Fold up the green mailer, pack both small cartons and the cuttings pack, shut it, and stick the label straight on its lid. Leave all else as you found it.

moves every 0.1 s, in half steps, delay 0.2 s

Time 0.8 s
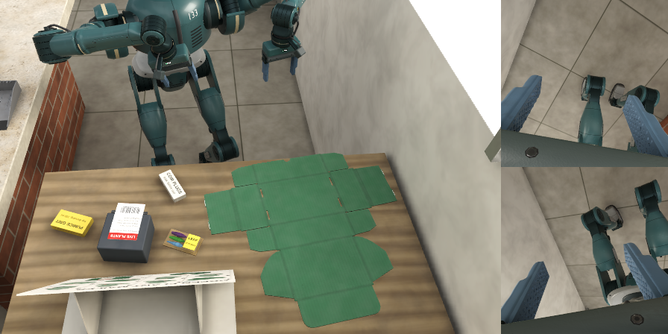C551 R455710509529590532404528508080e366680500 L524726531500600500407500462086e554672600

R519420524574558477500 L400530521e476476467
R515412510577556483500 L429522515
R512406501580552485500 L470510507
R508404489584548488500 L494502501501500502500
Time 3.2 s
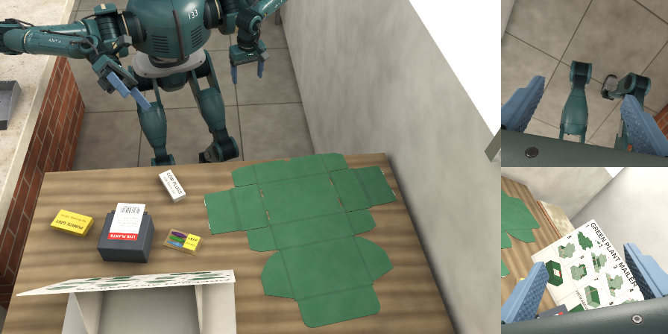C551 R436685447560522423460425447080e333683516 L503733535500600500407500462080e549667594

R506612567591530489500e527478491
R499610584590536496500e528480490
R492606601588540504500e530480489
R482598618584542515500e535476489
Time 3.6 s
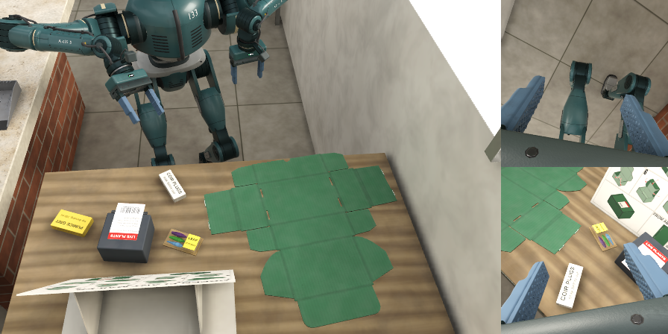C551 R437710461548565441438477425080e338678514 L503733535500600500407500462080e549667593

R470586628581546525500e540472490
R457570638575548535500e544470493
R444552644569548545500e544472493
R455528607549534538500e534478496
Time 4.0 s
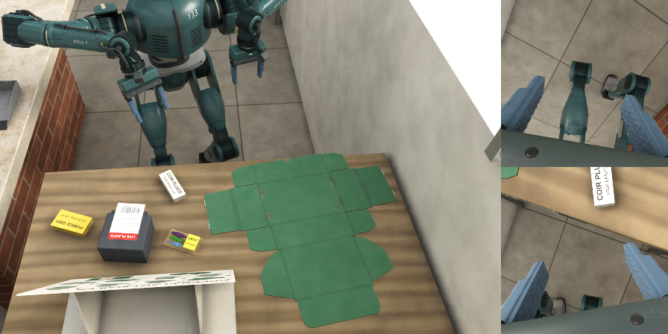C551 R431729489518596479415505448080e346672512 L503733535500600500407500462080e549667593

R479510547523514517500
hold
hold
hold
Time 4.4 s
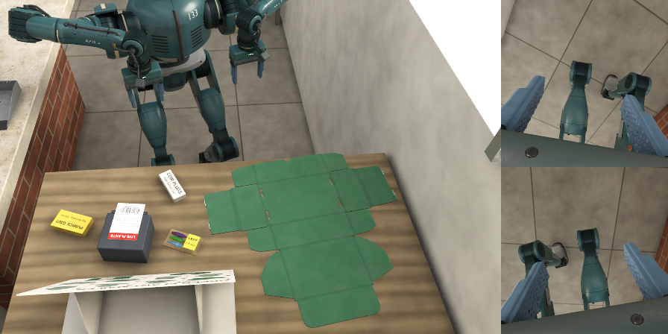C551 R425732503500600500407500462080e350670512 L503733535500600500407500462080e549667593

hold
B501500500
B507499503
B517498509
B529496515
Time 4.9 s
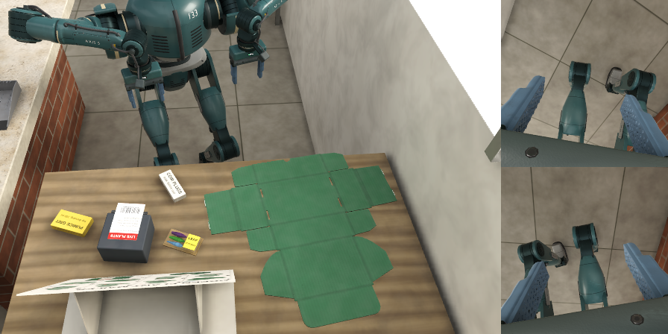C551 R425732502500600500408500462080e351670510 L504732535500600500408500462080e550667593

B540495520
B549495524
B555494527
B560494530
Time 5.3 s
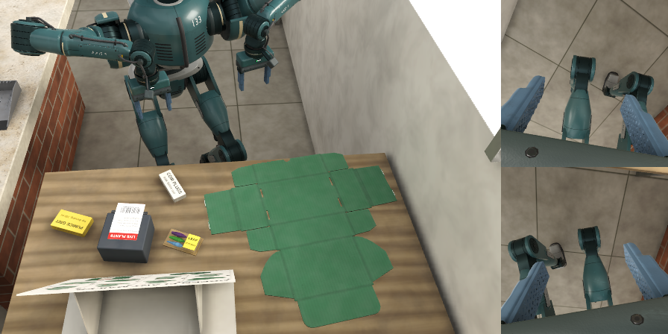C551 R436732486500600500410500456080e361670490 L512732523500600500410500457080e555667584

B563493531
B564493532
B562494531
L501500502 B558494529
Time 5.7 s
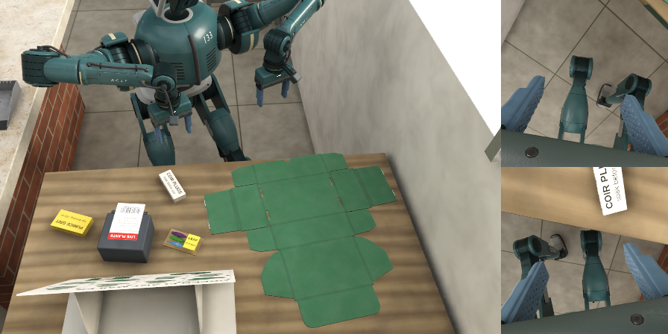C551 R455732460500600500415500448080e380670457 L528733504500600500414500448080e564667569

B552494526
B544495522
B535496518
B525497513
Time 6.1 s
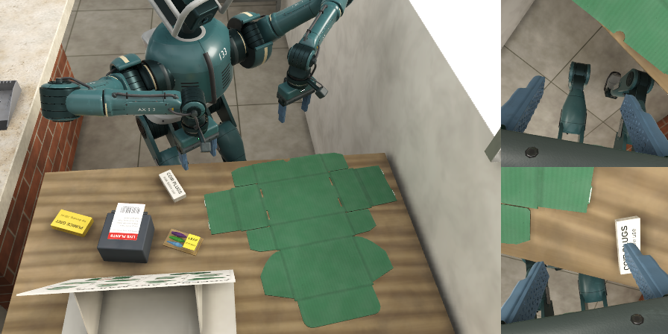C551 R474733440500600500419500441080e399670430 L542733490499600500419500441080e573667558

B513499507
hold
hold
hold
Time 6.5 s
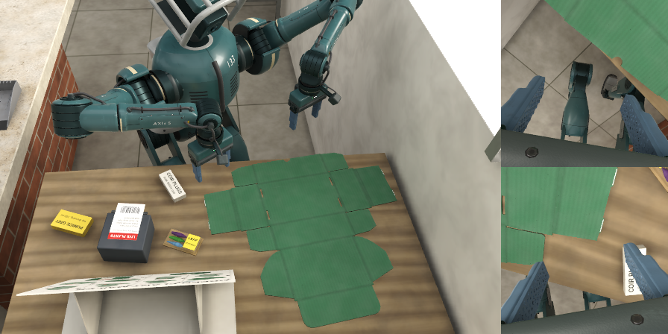C551 R480733434500600500421500439080e406670423 L547733486499600500421500439080e576667554

hold
hold
R500500500
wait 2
R537526506500512500500 L519524467500512500500
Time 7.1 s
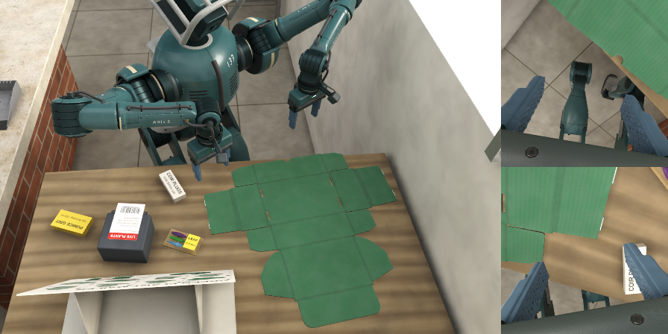C551 R479732435500600500421500439080e405670423 L547733486500600500421500439080e576667555

R573552509500522500500 L535548434500522500500
R587564511501526502500 L545560422500526500500
R585562512500528500500e601500499 L542556424500528500500e503528433
R583560513499528498500e599506504 L540554425497528499500e501528432
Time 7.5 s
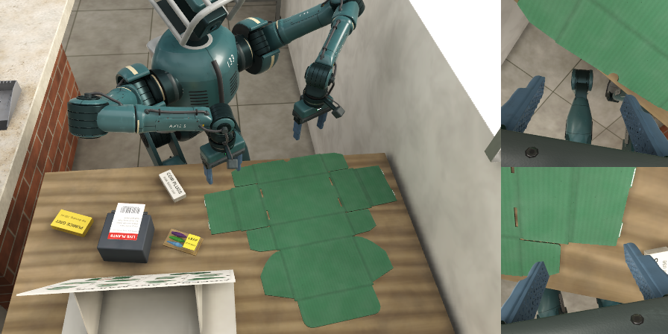C551 R492742436499600500413500450080e421669421 L554741475500600501413500451080e578672544

R585560512501526497500e598516505 L543556423497526499500e500536435
R585562512502526499500 L543558423498526501500e499542433
R580560510500526500500 L540556430500526500500
R556552507499518498500 L528548449499518498500
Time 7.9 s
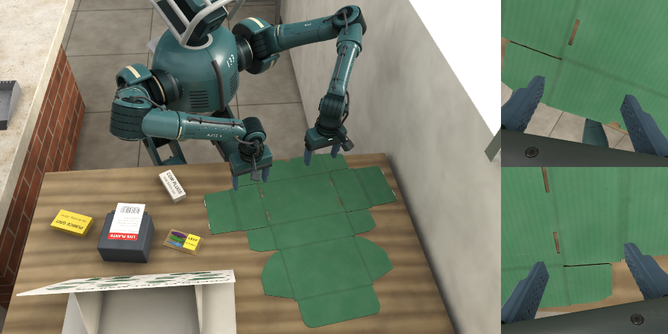C551 R511755439499600500405500469080e443672423 L563753458499600500405499469080e578680529

R529544503499510498500 L514542475497508499500
R510538502 L504536491
R503534501 L501532497
R500520500 L500518500
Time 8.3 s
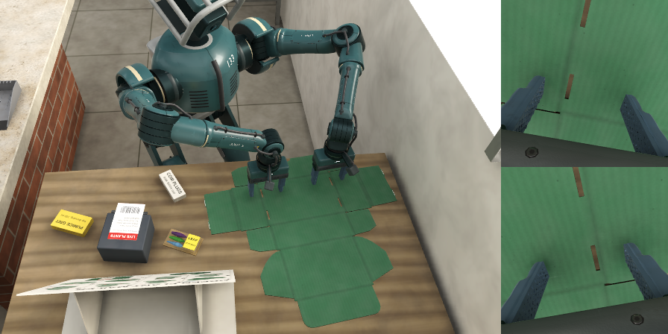C551 R519766440500600500402500478080e453678424 L567763451499600500403500478080e578687522

L500508500
hold
hold
R490514494502494499500 L488506504500494500500
R481512490502488499500 L478510509500488500500
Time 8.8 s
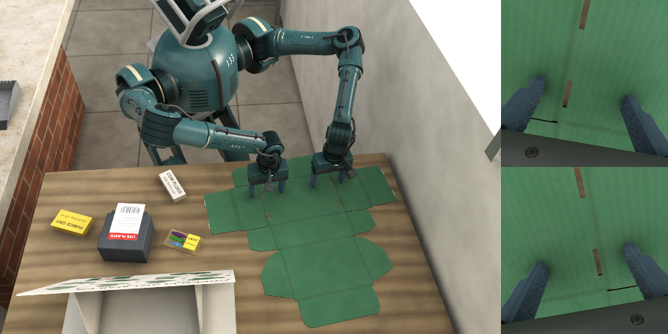C551 R519766440500600499402500478080e453678424 L567765451500600500403500478080e578688522

R475512482500484500500 L466510513503486501500e495490498
R471512479500482500500 L464510517503482501500e492486497
R470510477502480499500e471502488 L461510516503482501500e493488499
R471510479502482499500 L463510515503484501500e495490498
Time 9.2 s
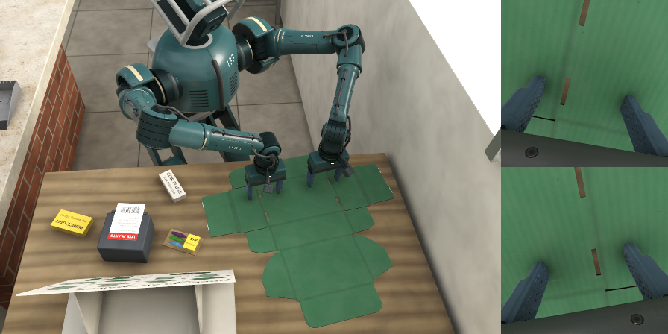C551 R516766438500600499405500469080e449679422 L562765453501600499405500469080e577685522

R481510485502488499500 L476510510503490501500
R488506495500496500506 L491506509503496501504
R483484507 L502484517501500502500
R472460519502502499515 L510458533501502502512
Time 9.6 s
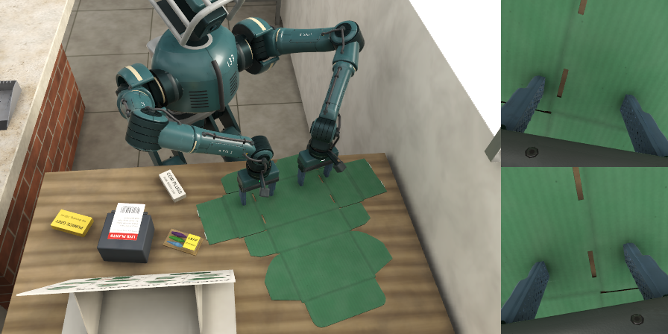C551 R511766435500600500408500460079e445678421 L556765455500600499408500460080e576683522

R461450534503504496500 L517448550
R449458545501504497510 L522458563499504503511
R445464549501504497500e452464512 L524466568499506503500e519486580
R448468547502504499500e456468512 L523468565499506503500e513490577
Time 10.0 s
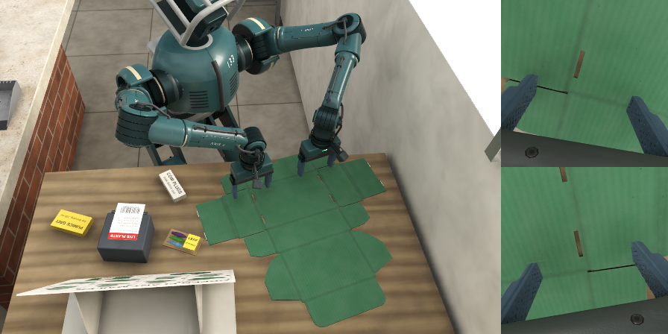C551 R504758441501600500408501462099e436672421 L559757464499600500408499461099e580680535

R467482528e474482507 L514480540
hold
hold
R500500500500500500500
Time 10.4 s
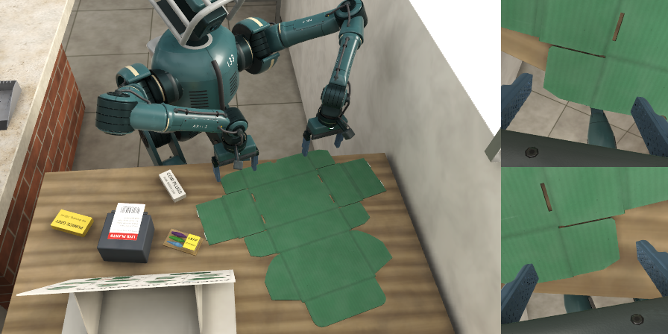C551 R495753449503600501407503464104e430667423 L563752475498600498407497465104e582679546

R500500500
R502506499 L502506499
R504538500500502500500 L510536493
R505568502 L515566485500502500500e516544478
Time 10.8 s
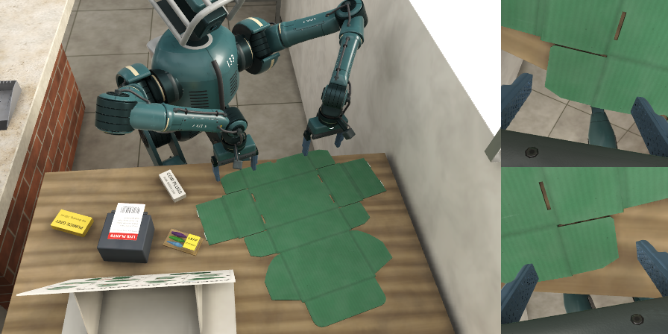C551 R496753449503600501407503464104e430668423 L563752475498600499407497465104e582679545

R504560500 L511562487e516546483
R503536501 L504540495e508524494
R499526503 L500526500
R498524501 L500524500
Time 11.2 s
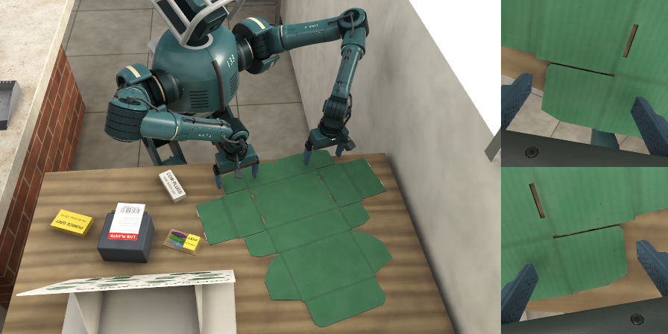C551 R497764448502600501406502465104e436672421 L565764472497600499406497465104e585686542

R500514500 L500516500
hold
hold
R505514502502502499491 L495512498501500502491
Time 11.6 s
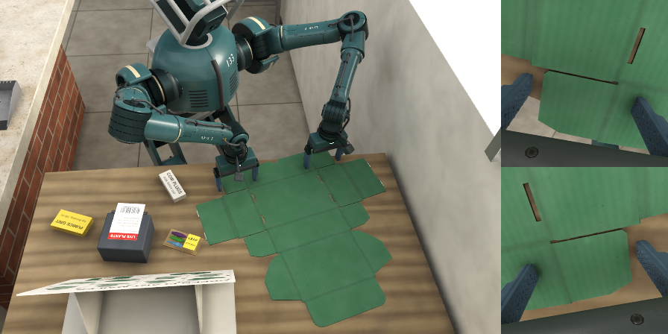C551 R496766449502600500406502465104e437672421 L565766472498600499406498465104e585687541

R513512502502502499482 L489510497501500502482
R516510505 L486508494
R516508505502500499500 L486508494
R519510506 L481508494
R521508505500500500500 L481506494500500500500
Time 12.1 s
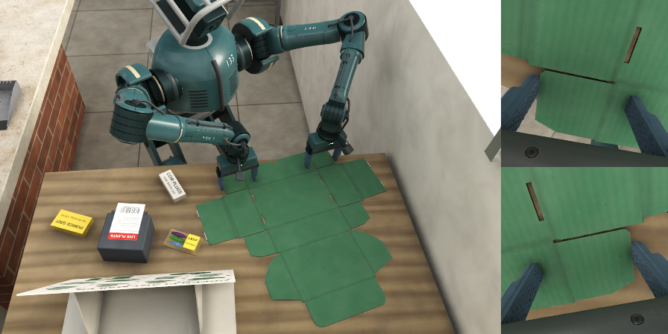C551 R497766449502600500406502465092e438673421 L564766472498600499406498465090e585687541

R521502505498500513500 L481502494505500488500
R521496505493500522504 L481494494508500480506
R522488507497500508500 L480488492503500494500
R523482506504500487500e488490502 L478480493496500513500
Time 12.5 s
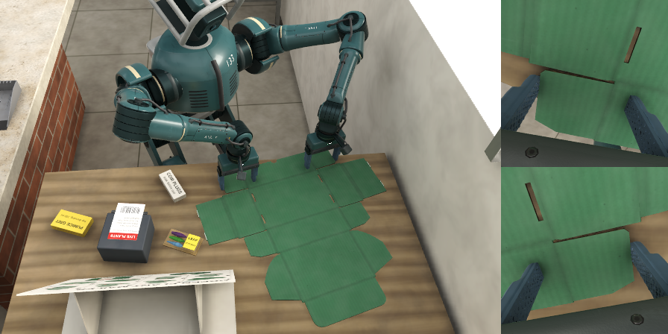C551 R497765449493600497406493466092e444672424 L564765472508600502407508465090e582684536

R527472508509500475500 L476472492492502524500
R527466508510498472500 L473472492492502527500
R530468509511498469500 L473474492490500528500
R530470509511500469490 L473474492489500531490e508506528
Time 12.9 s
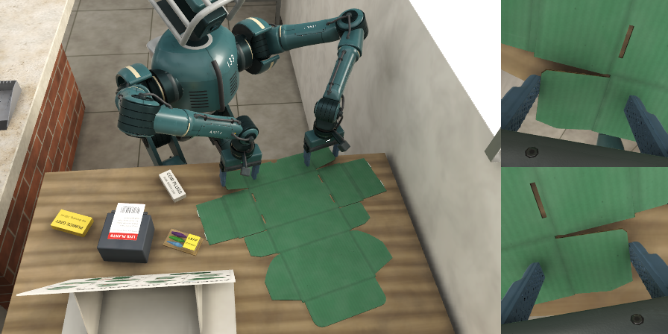C551 R498760449496600499406496466089e438670423 L563759472504600501406504465089e583683540

R535470511511500469500 L469474489489500531500e508508523
R539472514513498468481 L462478488489502531485
R541482514513498468500 L464488487491502530500
R544496515511500469478 L461500486492502529479
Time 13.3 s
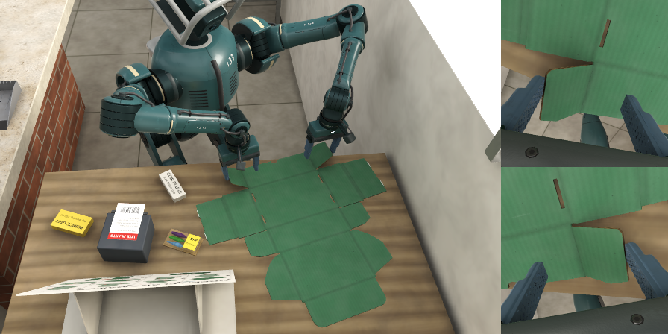C551 R501752450511599504407512466078e430669422 L560751470488599495407487465077e584683545

R541510514510500472500 L464510487492500529500
R536524513512498476477 L467522488492500529477
R530538509513498477500 L472536490493500526500
R525546509511500478493e500524487 L475544491492500524492
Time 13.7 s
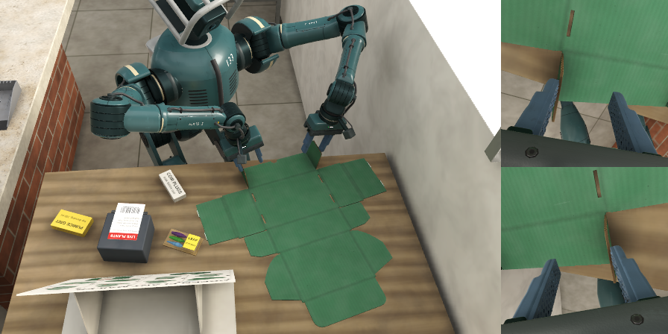C551 R509747453529595510411531467044e427671420 L553746468472595489410470467045e585687546

R527550508509500479500 L476554492493500522500
R533532512507500478500 L469536489491500521500
R526536511504500487500 L470538491e503518489
R520540508 L477542491498500505500e501510484
